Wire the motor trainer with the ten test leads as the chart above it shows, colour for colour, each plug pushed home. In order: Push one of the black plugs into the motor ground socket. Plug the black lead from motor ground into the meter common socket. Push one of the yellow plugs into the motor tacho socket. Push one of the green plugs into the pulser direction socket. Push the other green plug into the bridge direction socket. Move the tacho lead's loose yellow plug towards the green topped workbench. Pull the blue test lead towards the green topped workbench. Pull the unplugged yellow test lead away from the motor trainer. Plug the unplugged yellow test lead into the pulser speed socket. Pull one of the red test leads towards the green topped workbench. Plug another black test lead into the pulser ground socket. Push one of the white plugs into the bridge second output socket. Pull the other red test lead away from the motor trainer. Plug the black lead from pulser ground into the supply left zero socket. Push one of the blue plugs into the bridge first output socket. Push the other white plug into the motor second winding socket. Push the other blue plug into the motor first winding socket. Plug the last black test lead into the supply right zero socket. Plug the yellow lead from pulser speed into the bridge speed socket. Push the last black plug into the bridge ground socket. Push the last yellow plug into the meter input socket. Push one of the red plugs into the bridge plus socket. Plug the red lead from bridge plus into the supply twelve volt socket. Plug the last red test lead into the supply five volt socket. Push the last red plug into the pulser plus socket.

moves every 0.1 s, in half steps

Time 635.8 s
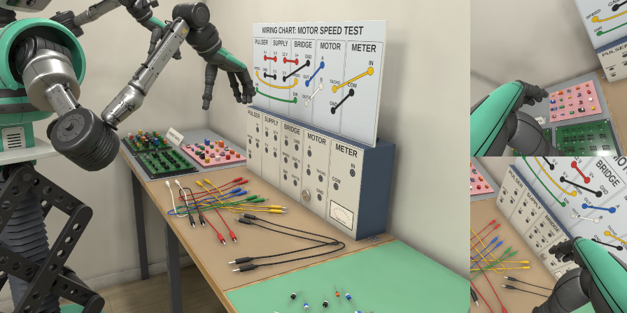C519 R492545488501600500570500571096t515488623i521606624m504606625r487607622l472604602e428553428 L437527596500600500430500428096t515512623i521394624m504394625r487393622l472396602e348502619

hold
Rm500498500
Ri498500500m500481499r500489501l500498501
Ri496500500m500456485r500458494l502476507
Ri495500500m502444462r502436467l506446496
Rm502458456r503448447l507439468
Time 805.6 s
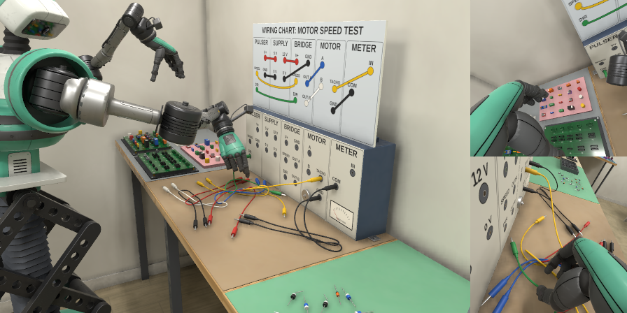C519 R507615550531595506517500401010t515529624i515565625m506543574r490540566l479539560e463560494 L440542590500600500430500428096t515512623i521394624m504394625r487393622l472396602e364540612

R525528505499500497500
R518528506
R511528502
R503522499
R501512498501500498500
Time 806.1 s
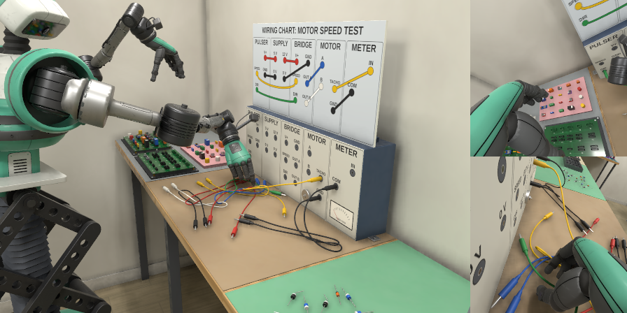C519 R512622551532594505517500401010t515529624i515565625m506543574r490540566l479539560e462563497 L441542590500600500430500428096t515512623i521394624m504394625r487393622l472396602e364540612

R500504500
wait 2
Rt500502500i500499500
Rt500504500i500497500
hold
Rt500504500i500496500
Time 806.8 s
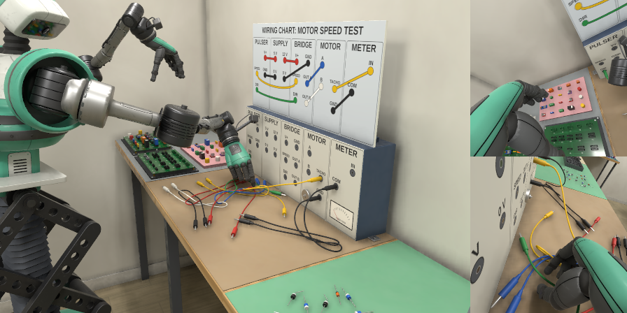C519 R512623551533594506517500401006t515532624i515563625m506543574r490540566l479539560e461563497 L441542590500600500430500428096t515512623i521394624m504394625r487393622l472396602e364540612

Rt499503500i500496500
Rt499503500i500496500
Rt500503500i501496500
Rt500504500i500496500
Ri500496500
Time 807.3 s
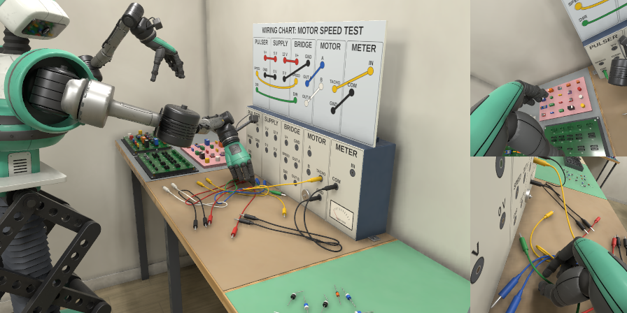C519 R512623551533594506517500401000t515536624i516558625m506543574r490540566l479539560e461563497 L441542590500600500430500428096t515512623i521394624m504394625r487393622l472396602e364540612

Rt500504500i500496500
Rt500504500i500495500
Rt500504500i500495500
Rt500505500i501494499
Rt500507499i501493498
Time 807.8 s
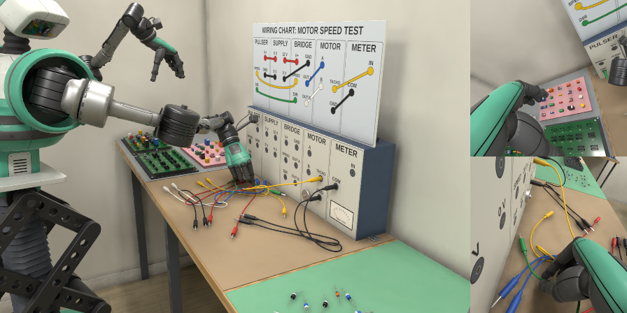C519 R512623551533594506517500401000t515538625i516554626m506543574r490540566l479539560e461563497 L441542590500600500430500428096t515512623i521394624m504394625r487393622l472396602e364540612

Rt500508499
Rt501507498i501493498l500500499
Rt501512496i502488496m500500498r500501498l500500498
Rt502516494i503483494m500500497r500500497l500500497
Rm500500497r500500497l501500497
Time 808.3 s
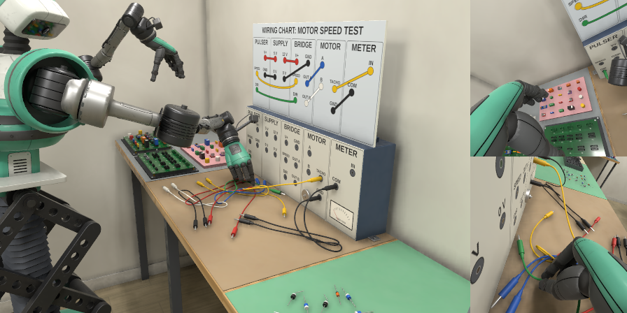C519 R512623551533594506517500401000t515540625i516553626m506543573r490540564l479539558e461563497 L441542590500600500430500428096t515512623i521394624m504394625r487393622l472396602e364540612

Rm500500497r500500497
Rt501517494m500500497r500500497l501501497
Rm500500497r500500497
Rm500500497r500500497l500500498
Rm500500497r500501497l500500498
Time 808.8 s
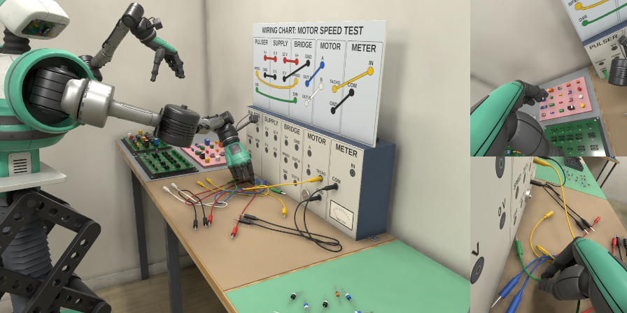C519 R512623551533594506517500401000t515539626i517552626m506543568r490540560l479540554e461563497 L441542590500600500430500428096t515512623i521394624m504394625r487393622l472396602e364540612

Rm500500497l500500498
R497498501m500500497r500501498l500501498
R487492506499506502500
R474484512500510504500m500501498r499501499l500501499
R466478517499514506500r499501499l500501499
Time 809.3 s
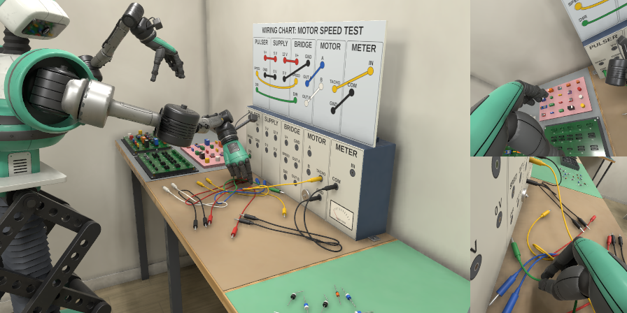C519 R510622552532595504513500401000t515539626i517552626m506544564r490541557l479540552e461563499 L441542590500600500430500428096t515512623i521394624m504394625r487393622l472396602e364540612

R464478518499512506500m500501499
R463482511499504509500r500501499l500501499e505484508
R462484501498492511500e514474488
R464488490497482512500r500501499e516474473
R463490485497476512500e516482465
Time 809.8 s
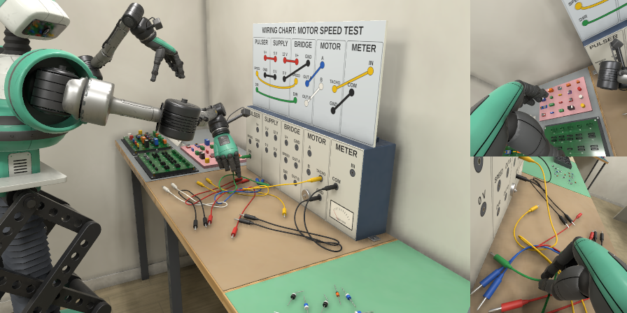C519 R500617554524597503514500401000t515539626i517552626m506545563r490542556l478542551e463559498 L441542590500600500430500428096t515512623i521394624m504394625r487393622l472396602e364540612

R464494478497474512500e514488457
R467498473497472512500
R473500467497470512500
R478504463497470510500
R480504463496472507500
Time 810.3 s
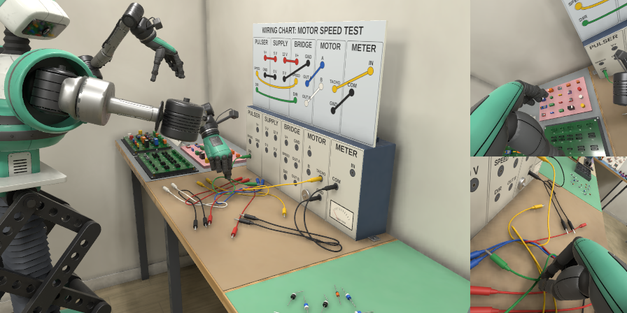C519 R492617547514599506538500408000t515539626i517552626m506545563r490543556l478542550e466557486 L441542590500600500430500428096t515512623i521394624m504394625r487393622l472396602e364540612

R481504465498474508500
R487502478499484506500
hold
hold
hold
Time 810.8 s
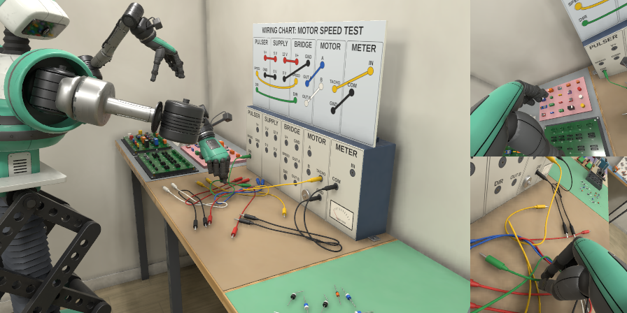C519 R489618542510599506549501413000t515539626i517552626m506545563r490543556l478542550e466556480 L440542590500600500430500428096t515512623i521394624m504394625r487393622l472396602e364540612

hold
hold
Rt501516494i502485494r500500501l500500501
Rt501508496i501494497m500499504r500499504
Rt500497498i499505499m500500506r500498508l501498505
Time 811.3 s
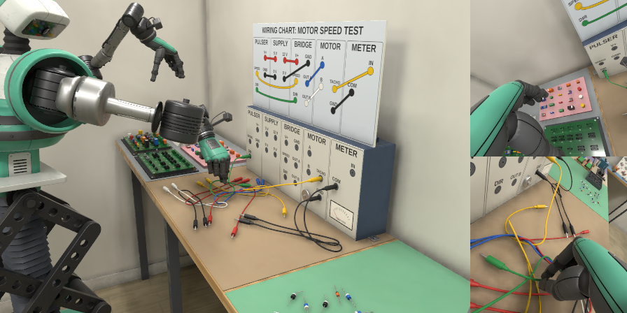C519 R489618542510599506549501413000t515539625i516553626m506545563r490543556l478542551e466556480 L441542590500600500430500428096t515512623i521394624m504394625r487393622l472396602e364540612

Rt500492499i499510499m500498508r500499505l501497508
Rt501491500i499511500m500500503
Rt500492500m500500502r500500502
Rt500497500i499503500m500500502
Rm500500502r500500502
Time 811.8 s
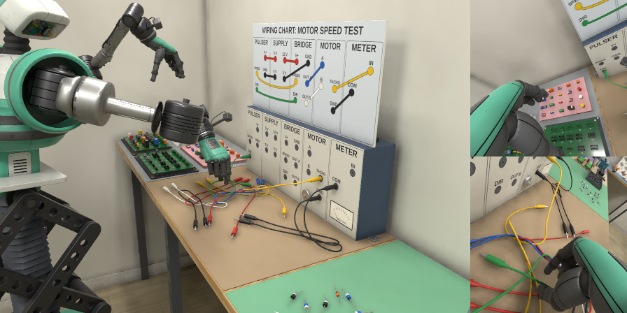C519 R489618542510599506549501413009t515530624i515564625m506544571r490541563l479539559e466557480 L441542590500600500430500428096t515512623i521394624m504394625r487393622l472396602e364540612

Ri500499500m500500502r500500502
R500498500m500500502
R500494500t500501500
R500488500r500499501
R501484505501500498500
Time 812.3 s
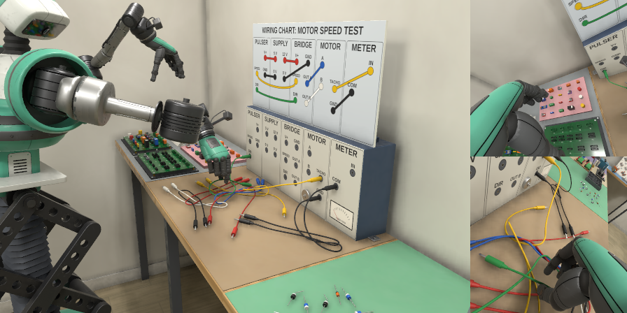C519 R489617542510599506549500413007t515531624i515563625m506543574r490541565l479539559e466556480 L441542590500600500430500428096t515512623i521394624m504394625r487393622l472396602e364540612

R506484525503502495500
R517488538503506490500
R536496533505510487500
R549502523508510484500
R552504515508508486500e501494514
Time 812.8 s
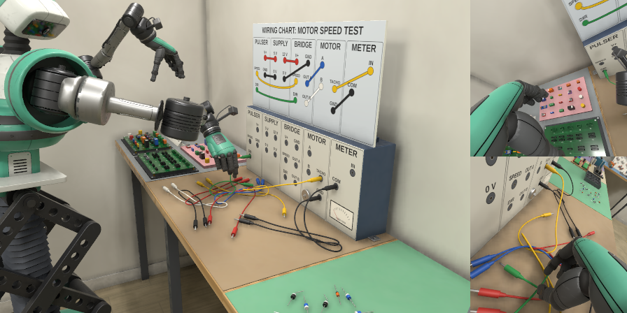C519 R497615549520598509544500410007t515531624i515563625m506543574r490540566l479539559e466556486 L441542590500600500430500428096t515512623i521394624m504394625r487393622l472396602e364540612

R542504508505506491500
R521500503
hold
hold
hold
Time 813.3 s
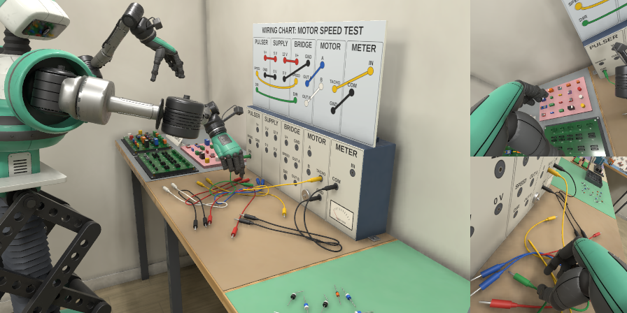C519 R502615550522597510542500409007t515531624i515563625m506543574r490540566l479539559e466556487 L440542590500600500430500428096t515512623i521394624m504394625r487393622l472396602e364540612

R514510511500512500500
R527522521499522502500
R524534522499520502500
R513536513499514502500
R504532505
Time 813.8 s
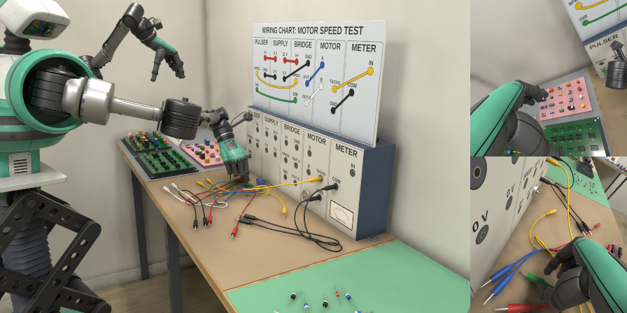C519 R506622554522597506529500404007t515531624i515563625m506543574r490540566l479539559e463559496 L441542590500600500430500428096t515512623i521394624m504394625r487393622l472396602e364540612

R502524501
R500512500501500498500
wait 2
R500500500
Rt500501500i500498500
Rt500504500i500496500
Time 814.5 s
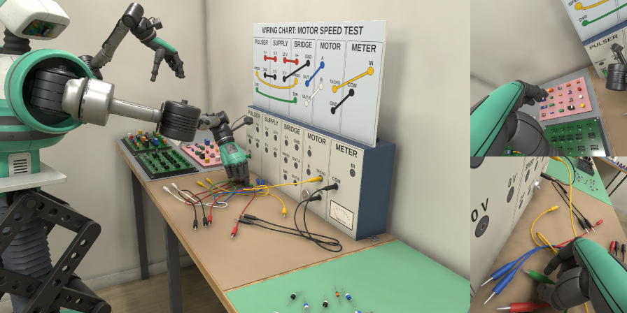C519 R506624554523597507529500404007t515531624i516563625m506543574r490540566l479539559e463560498 L441542590500600500430500428096t515512623i521394624m504394625r487393622l472396602e364540612

Ri500496500
Rt500504500i501495500
Rt500503500i501495500
Rt500503500i501495500
Rt500501499i500498499
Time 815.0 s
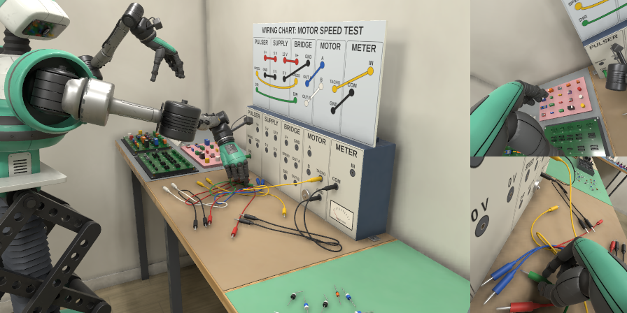C519 R506624554523597507529500404000t515535624i516557626m506543574r490540566l479539559e463560498 L441542590500600500430500428096t515512623i521394624m504394625r487393622l472396602e364540612

Rt500505498i500495498m500500498r500500498l500501499
Rm500500497r500500497l501500497
Rt501506499i501495499m500500497
Rm500500497r500500497l501500498
Rt501506499i501494498m500500497r500500497l500501498
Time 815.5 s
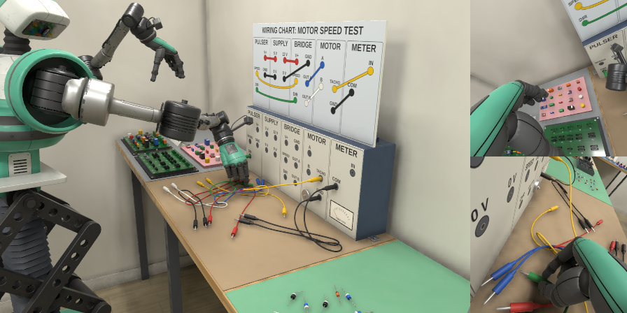C519 R506624554523597507529500404000t515536624i516556626m506544571r490540563l479539556e463560498 L441542590500600500430500428096t515512623i521394624m504394625r487393622l472396602e364540612

Rm500500497
Rt501507498i501493498m500500497r500501498l500501498
Ri501494498m500500497r500501498l500501498
hold
Rm500501498r500501498
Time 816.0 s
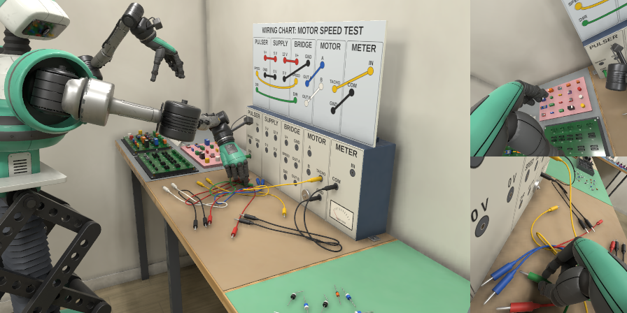C519 R506624554523597507529500404000t515536624i516556625m506544566r490541559l479541553e463560498 L441542590500600500430500428096t515512623i521394624m504394625r487393622l472396602e364540612

Rl500500499
Rt501508498i501493498
Rm500500499r499501499
hold
hold
R500502500t501506498i501494498
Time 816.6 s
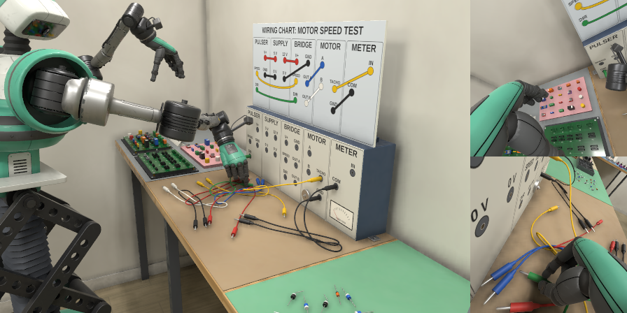C519 R506624554523597507529500404000t515537624i516556626m507545565r490542558l478541552e463560498 L440542590500600500430500428096t515512623i521394624m504394625r487393622l472396602e364540612

R500506500t500502499i500498499
R500508500t500499500i500501500
R500510500t500499500i500502500
Rt500498500i500502500
Rt500498500i500503500
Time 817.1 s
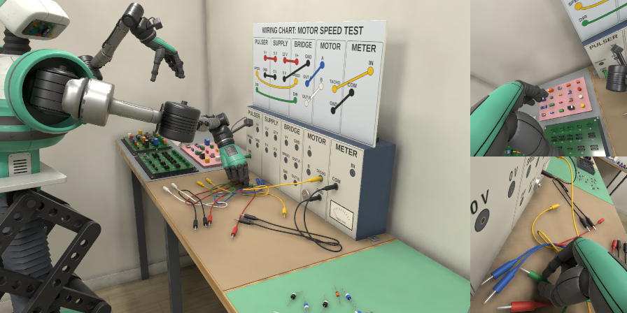C519 R506626554523597507529500404001t515535624i516558626m507545564r490542558l478541552e462561498 L440542590500600500430500428096t515512623i521394624m504394625r487393622l472396602e364540612

R501500498t500496500i499504500
hold
Rt500498500
Rt500501500m500499503r501498503l500500502
Rt500503500i500497500m500499510r501498508l501498507
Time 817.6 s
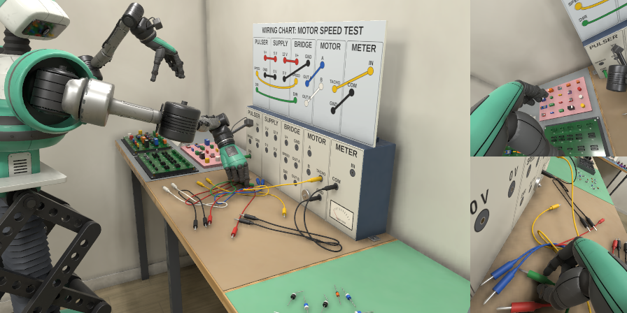C519 R506626554523597507529500404007t515531624i515561626m507545564r490542558l478541553e462561498 L441542590500600500430500428096t515512623i521394624m504394625r487393622l472396602e364540612

Rt500506500i501494500
Rr500500505
Rt500505500i501494500
Rt500503499i500495499
Rt501507497i501491496m500500497r500500498l500501498
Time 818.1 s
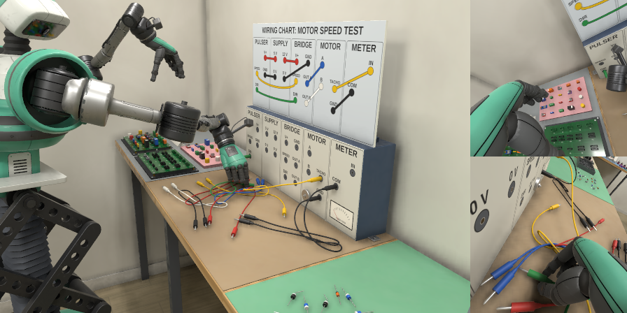C519 R506626554523597507529500404001t515535625i516558627m507544574r490540566l479539559e462561498 L441542590500600500430500428096t515512623i521394624m504394625r487393622l472396602e364540612

Rt501508497r500500497l500500497
Rt501511497i502490497m500500497
Ri501491498m500500497r500500497l501500497
Rm500500497r500500497
Rm500500497l501501498
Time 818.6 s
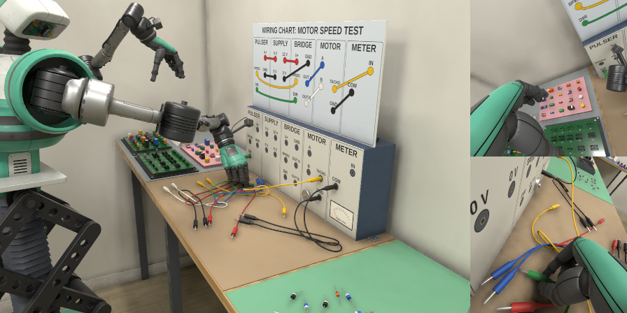C519 R506626554523597507529500404000t515535625i516557626m507544569r491540561l479539555e462561498 L441542590500600500430500428096t515512623i521394624m504394625r487393622l472396602e364540612

Rm500500497r500500497l500500498
hold
Rt501511497i502489496m500500497r499501497l500501498
R500498500m500500497
hold
R500496500m500501498r500501499l500501499
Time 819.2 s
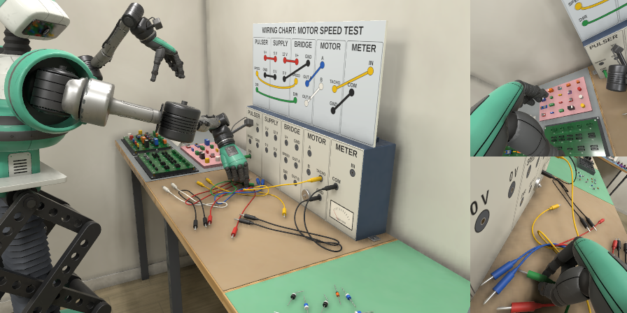C519 R507626554523597507529500404000t515535625i516556626m507544564r490541558l479541552e462561498 L441542590500600500430500428096t515512623i521394624m504394625r487393622l472396602e364540612

R500496500
R500494500
R500492500m500500499r500501499
R498486499
R498482499
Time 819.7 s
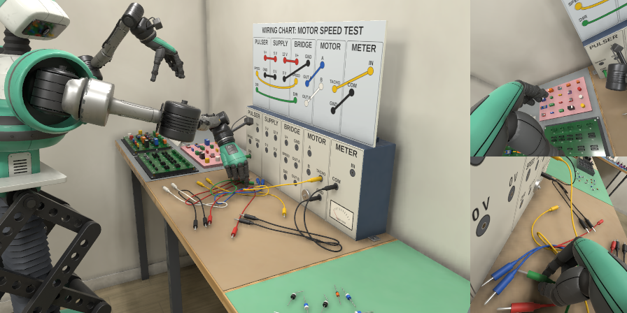C519 R507625554523597507529500404000t515535625i516556626m507545563r490542557l478541551e463560498 L441542590500600500430500428096t515512623i521394624m504394625r487393622l472396602e364540612

R494476490505502499500
R493470477514504497500
R501468463518504497500e518482431
R511470458519500495500
R518472455518498497500
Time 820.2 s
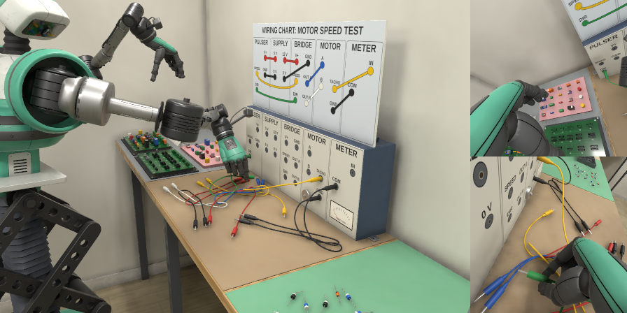C519 R507617548526595517527510404000t515535625i516556626m507545563r490542556l478541551e466557485 L441542590500600500430500428096t515512623i521394624m504394625r487393622l472396602e364540612

R519474456520496498500
R524482456520494498500t502512497r500501499
R526490453520490498500
R529498452518486497500
R529502452518486497500
